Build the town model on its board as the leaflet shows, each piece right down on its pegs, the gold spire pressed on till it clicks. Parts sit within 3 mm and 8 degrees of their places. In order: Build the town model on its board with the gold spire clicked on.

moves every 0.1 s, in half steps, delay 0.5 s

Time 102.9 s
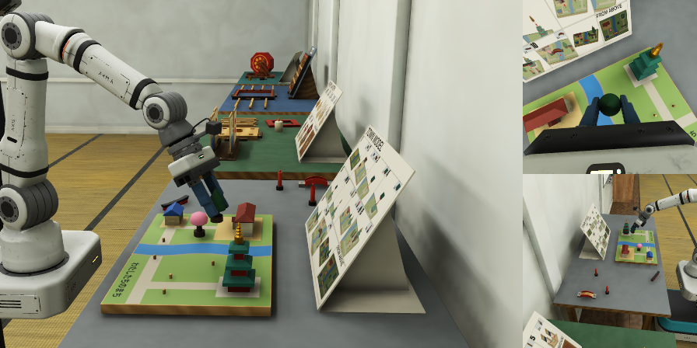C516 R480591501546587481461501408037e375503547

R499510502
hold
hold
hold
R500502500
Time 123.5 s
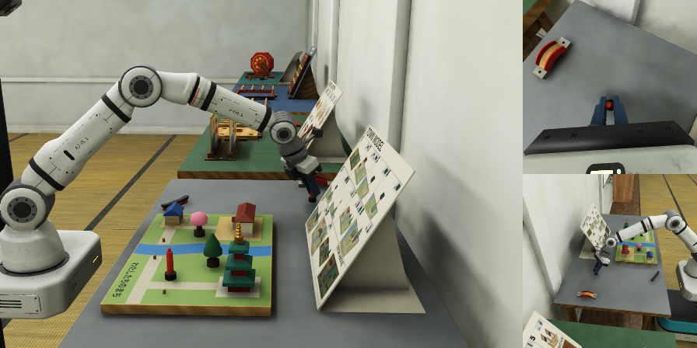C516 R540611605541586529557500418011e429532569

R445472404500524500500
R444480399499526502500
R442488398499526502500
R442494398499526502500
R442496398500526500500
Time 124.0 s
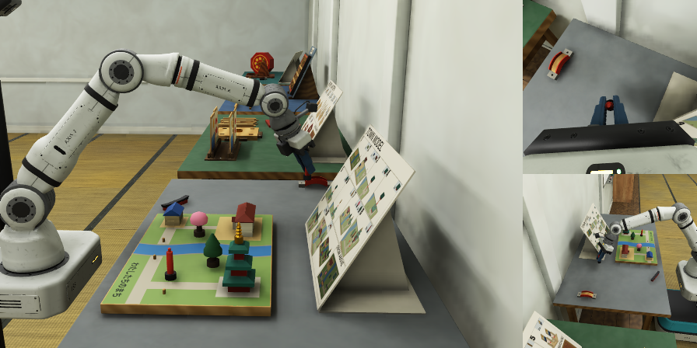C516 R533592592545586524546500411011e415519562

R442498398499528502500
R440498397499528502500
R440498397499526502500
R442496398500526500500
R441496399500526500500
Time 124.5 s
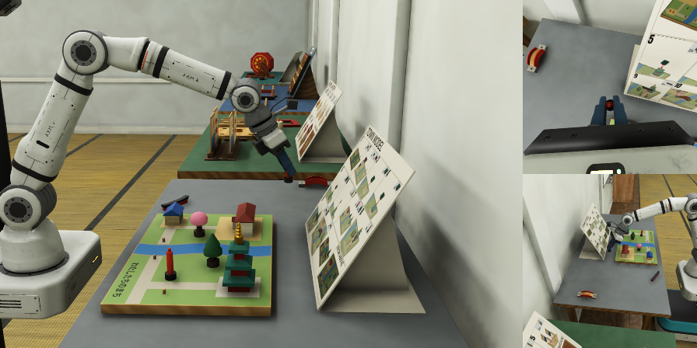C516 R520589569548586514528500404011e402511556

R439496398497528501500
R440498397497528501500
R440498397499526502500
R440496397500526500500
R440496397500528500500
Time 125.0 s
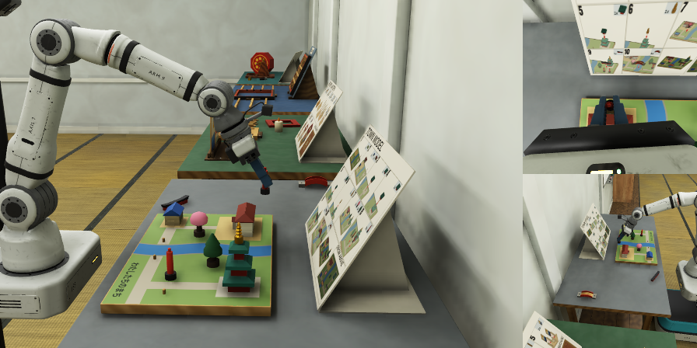C516 R505588542550586503505501400011e388506551

R440498397499528502500
R440498397499526502500
R440498397499526502500
R440500397500528500500
R440504397500528500500
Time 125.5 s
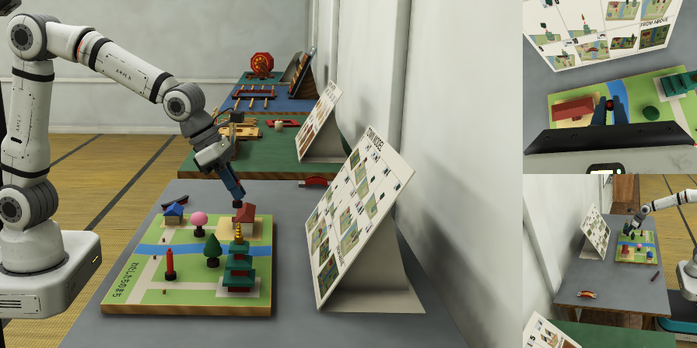C516 R490587516550586491482501402011e378503548

R440512401497526501500
R444518406497524501500
R454528418499520502500
R461538433499518502500
R475554454499512502500
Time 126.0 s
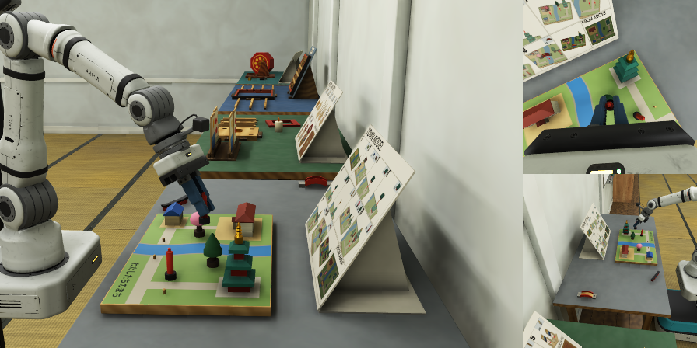C516 R473587487546586479457501410011e372503545

R484564471500508500500
R493562485
R497550494
R500528500
hold
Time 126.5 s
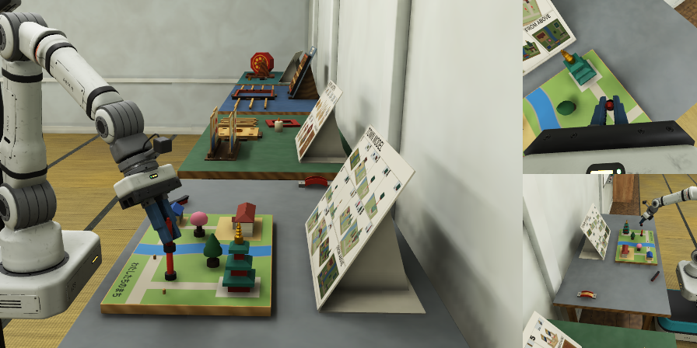C516 R461594467541587470441500419011e375504540

hold
hold
hold
R502502501
R504506502
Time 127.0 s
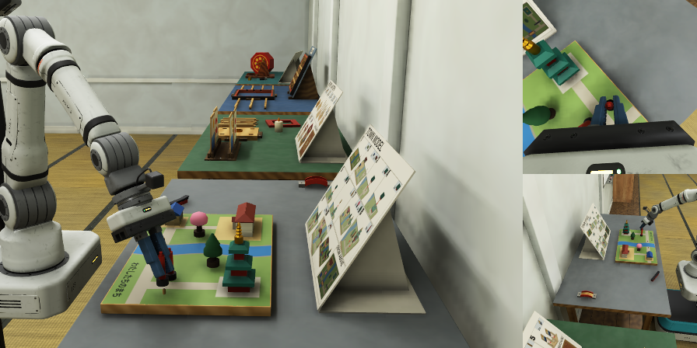C516 R459606464540587470439501421011e378505535

R504508502
R500508500498500499500
R500508500
R500510500
R500510500
R500512500
R500514500
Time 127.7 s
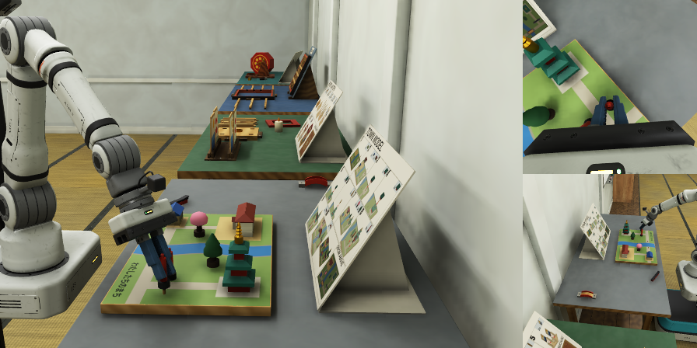C516 R460607464540587470439500421011e379505535

R500510500
R500506500
hold
hold
R500502500500500500515
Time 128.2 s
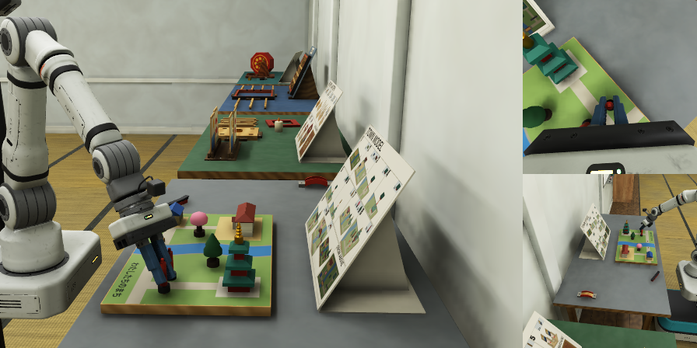C516 R460610464540586469439500421011e380506534

hold
hold
hold
hold
R500500500
hold
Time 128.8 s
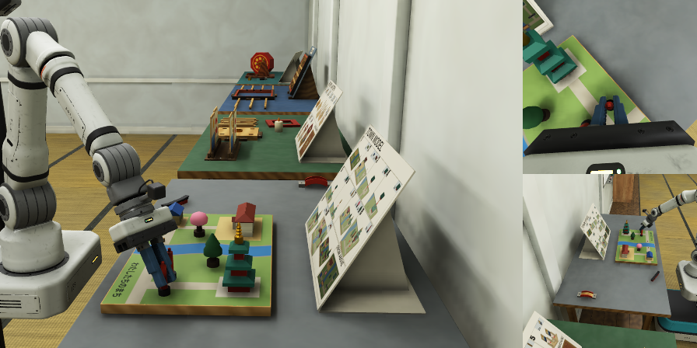C516 R460610464540586469439500421011e380506534

hold
R500474500
R499448502
R497422505
R497414514502496501507
R496424537502488501500
R495444563501478503500
R492472589499468502500
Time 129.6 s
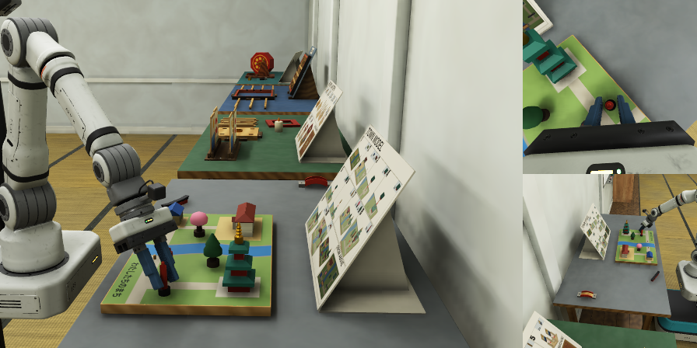C516 R460609464540586469439500421026e380506534

R492494607501462503500
R489506617502460501500
R489510620502458501500
R488510619501458503500
R488512619501458503500
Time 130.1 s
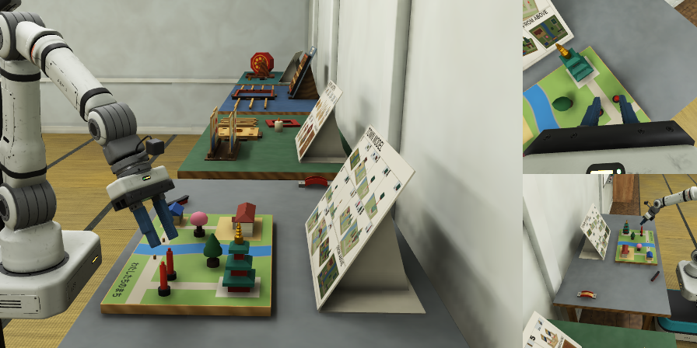C516 R459591471542587473445500416033e370503544

R487512620501458503500
R487510620501458503500
R487510620501458503500
R485512619503458504500
R485510619503458504500
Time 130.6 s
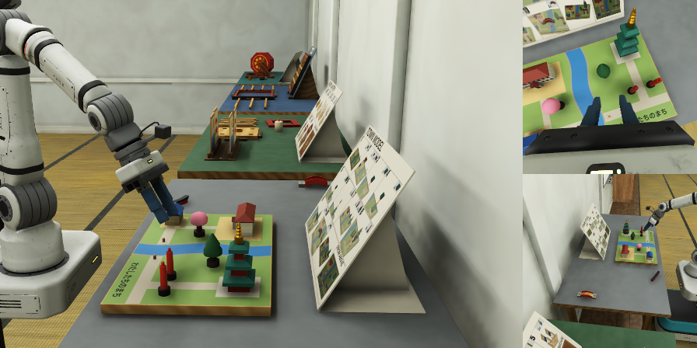C516 R456592503547588490481499402033e356501556

R488510619501458503500
R487510620502458501500
R484510621502458501500
R483510618501458503500
R483510618499458502500
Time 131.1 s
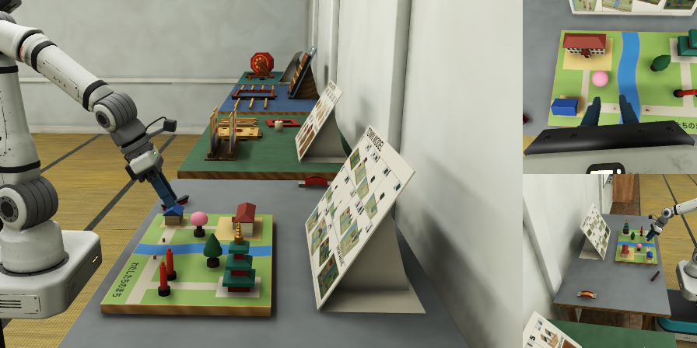C516 R452594530546589505514499401033e347502559

R485512619501458503500
R482510620501458503500
R485512619501458503500
R485514615499460502500
R486526600499466502500
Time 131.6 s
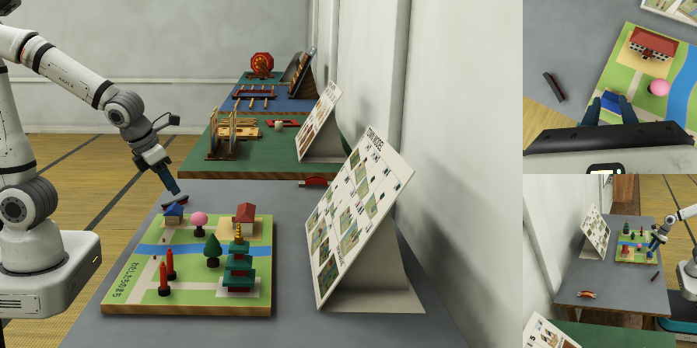C516 R448596560540589521548499412033e341503556

R489538578502472501500
R494546545502484501500
R499546518
R500528504
hold
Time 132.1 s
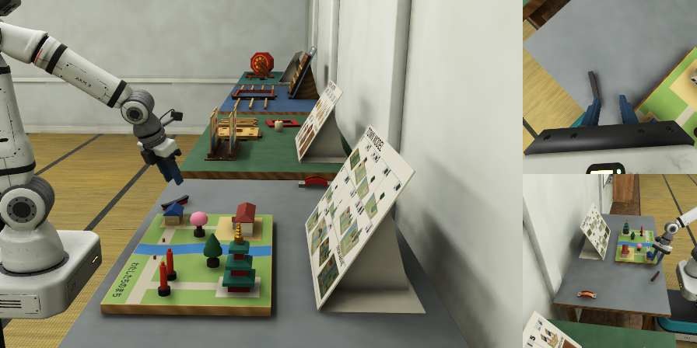C516 R443600592527591532578499437033e350502551

R500500500
hold
R501504498
R499514497500498500500
R499528497
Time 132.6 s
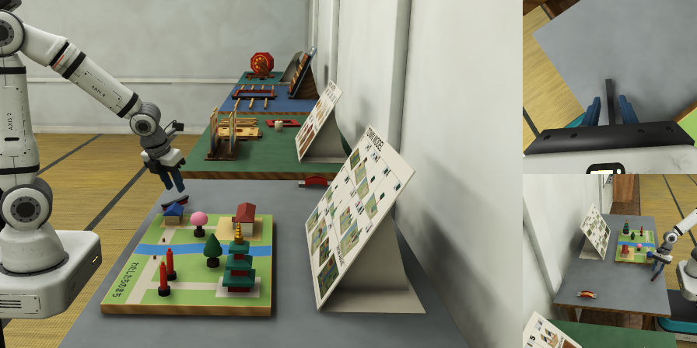C516 R442609600523591535583500445033e357501554

R499536497
R501540498
R498536499
R500528500
R500516500
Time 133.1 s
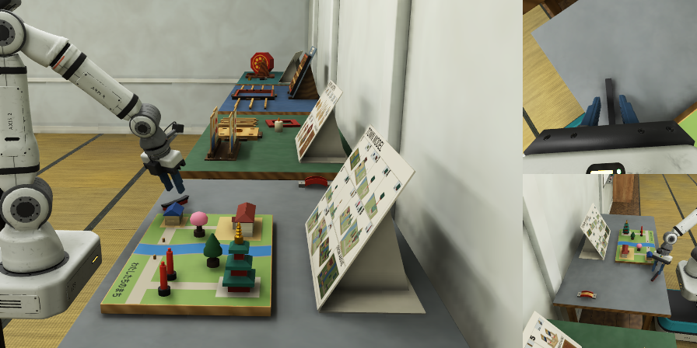C516 R442610600523591535584500445033e358501554

R500506500
hold
hold
R500500500500500500466
hold
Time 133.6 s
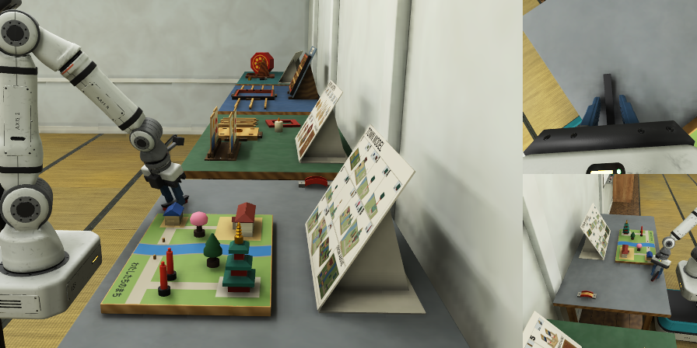C516 R442620600523591535584500446033e365502556

hold
hold
hold
hold
hold
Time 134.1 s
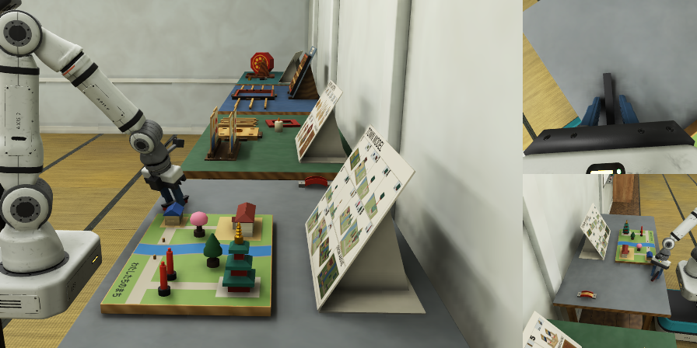C516 R442620600523591535584500446033e365502556

hold
R500474500
R499450497500502500500
R501430482500510500500
R506428464500520500500
R511438447500530500500
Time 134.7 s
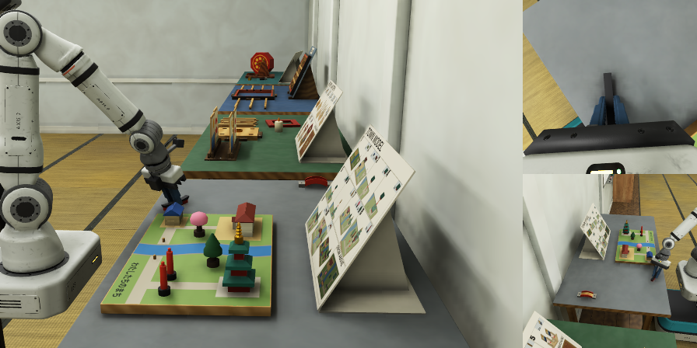C516 R442620600523591535584500446013e365502556

R512454436500536500500
R512468432500540500500
R513474430500540500500
R513480430500540500500
R513484430499542502500
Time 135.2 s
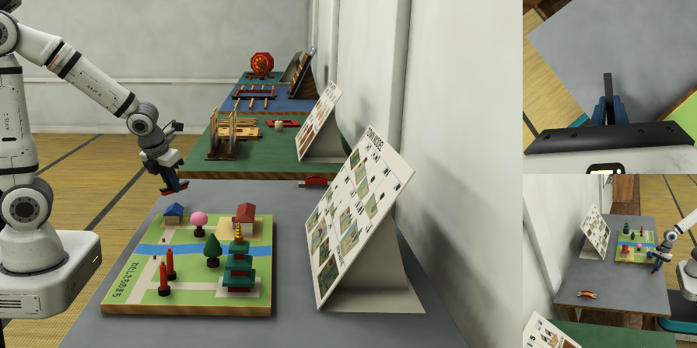C516 R443605594528591532576500436013e351502552

R511486431499542502500
R511488431500540500500
R511490431500540500500
R512492429497540501500
R512492429497540501500
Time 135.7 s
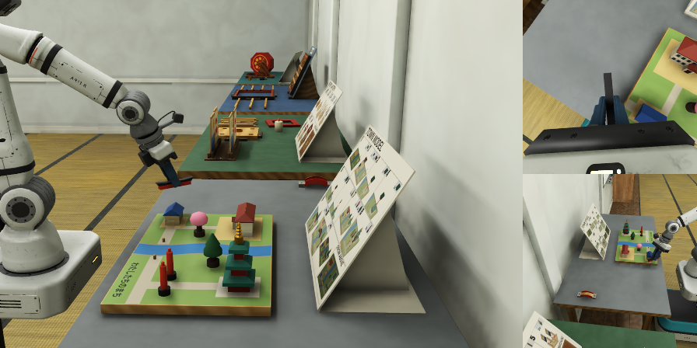C516 R446598576537591522549501413013e342503552

R512492429498540499500
R509490430500542500500
R509492430500542500500
R509492430500540500500
R509492430499540502500
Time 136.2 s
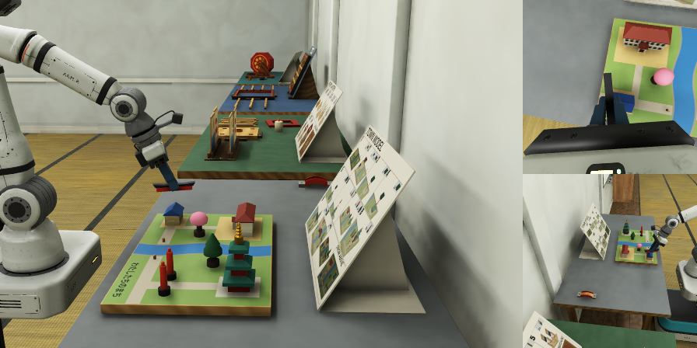C516 R449595558541591507516500401013e340503554

R509492430499540502500
R509492430497540501500
R509492430498540499500
R508492431498540499500
R508492431500540500500
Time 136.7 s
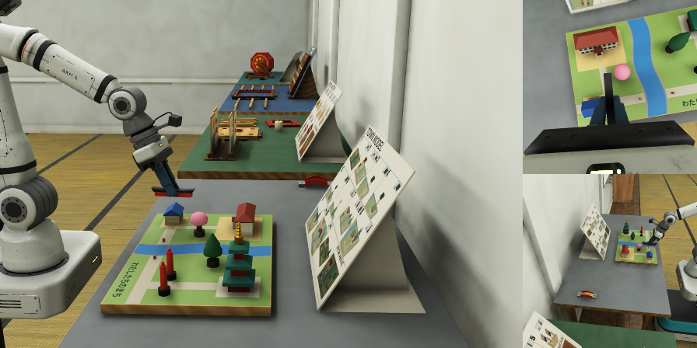C516 R451593542542591494484501401013e342503556

R506490430500540500500
R506490430500540500500
R506492430499540502500
R508492431497540501500
R505492432497540501500
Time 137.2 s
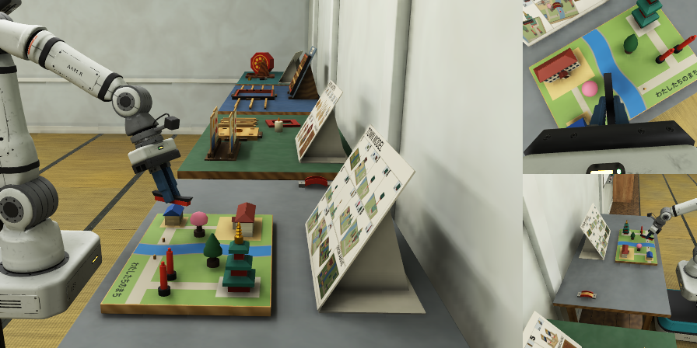C516 R454591524537591480451501413013e348502557

R505492432500540500500
R505494432500540500500
R505496432500540500500
R504496434498540499500
R504496434500540500500
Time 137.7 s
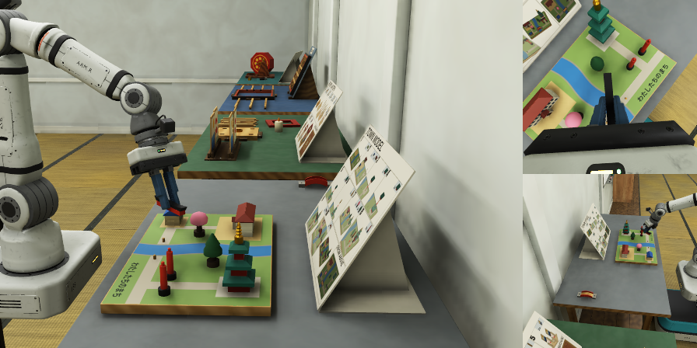C516 R455589507527591468423500436013e357501555

R507500433499540502500
R507504433499540502500
R505508437498538499500
R504516447498532499500
R502524458500526500500
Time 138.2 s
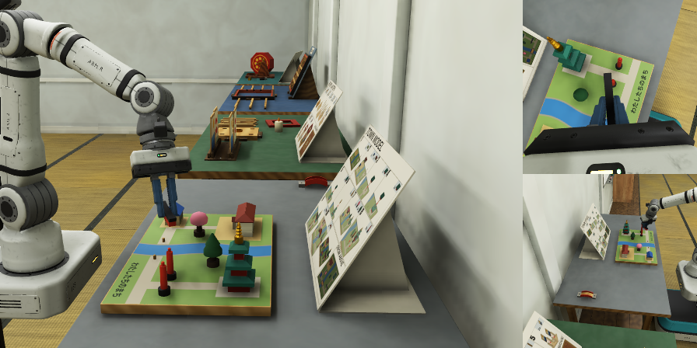C516 R457588488513591461405500470013e371502548

R502534476499516502500
R501536489
R500524500
hold
hold
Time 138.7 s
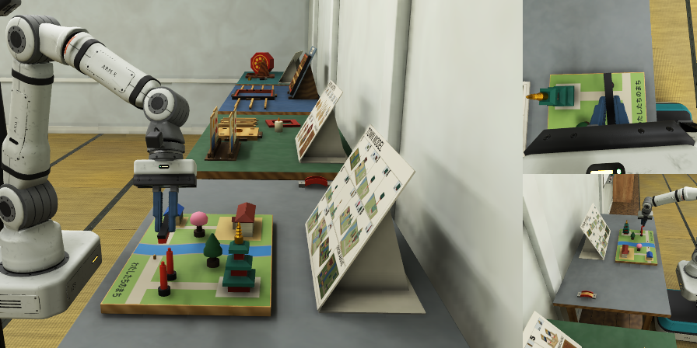C516 R458590474501591459400500498013e380505542

hold
hold
R499504502
R499508502
R499510502
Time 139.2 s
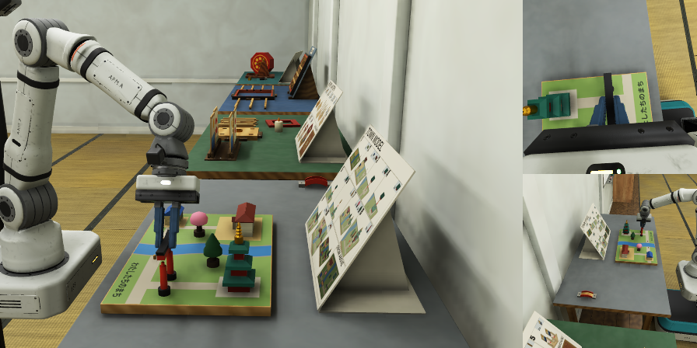C516 R459596472498591458400499503013e385506539

R498510499
R498510499
R500508500
R500508500
R500508500
R500510500
